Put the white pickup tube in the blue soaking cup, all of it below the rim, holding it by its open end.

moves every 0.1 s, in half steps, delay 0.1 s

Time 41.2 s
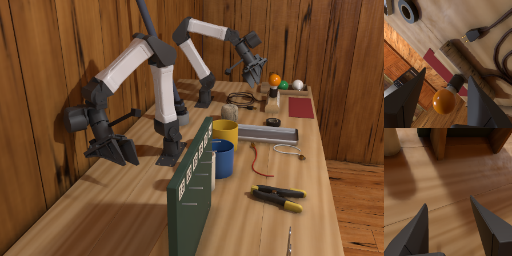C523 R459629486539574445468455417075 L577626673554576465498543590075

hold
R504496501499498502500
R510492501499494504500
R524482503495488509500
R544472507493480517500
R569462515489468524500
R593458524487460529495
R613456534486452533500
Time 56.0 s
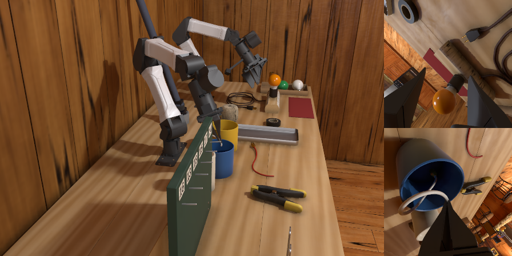C523 R525629515531585459594465499001 L577626673554576465498543590075

R507576492510602495500
R507566492506594495500
R504550493501574496500
R502536494499550498500
R499520496498526499500
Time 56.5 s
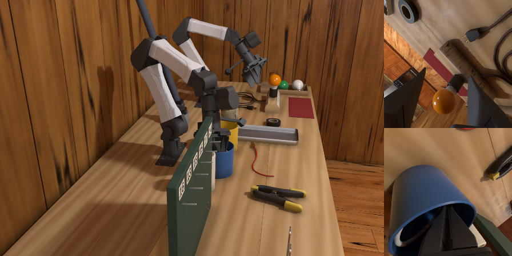C523 R527643514502588453567463435001 L577626673554576465498543590075

R499512498500512500500
hold
hold
R499506502499500502513
hold
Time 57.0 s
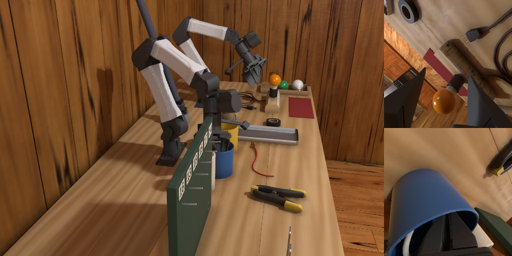C523 R527644513499588453561463430001 L577626673554576465498543590075

hold
hold
R498500501
R494488505
R491466508
R486436512
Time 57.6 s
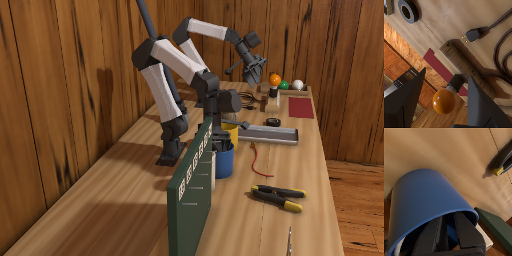C523 R527644514499588452561463430014 L577626673554576465498543590075

R486408512495502494500
R490392514491502489500
R492386512486500485521
R493384510481500482500
R492398506481502480540
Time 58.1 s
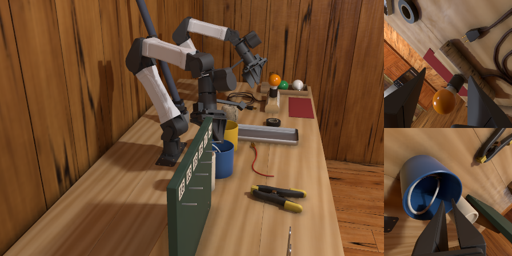C523 R524625517502586450560458431019 L577626673554576465498543590075

R493422504484502483540
R495450503488500490500
R498474501493500496500
hold
R498490499
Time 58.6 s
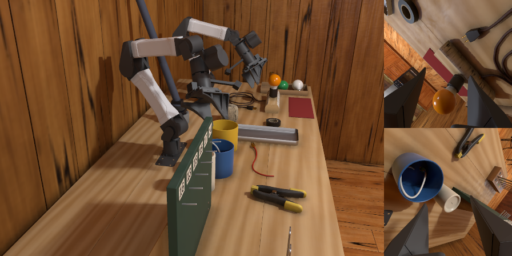C523 R523611518511580441555446436075 L577626673554576465498543590075

hold
hold
hold
hold
hold
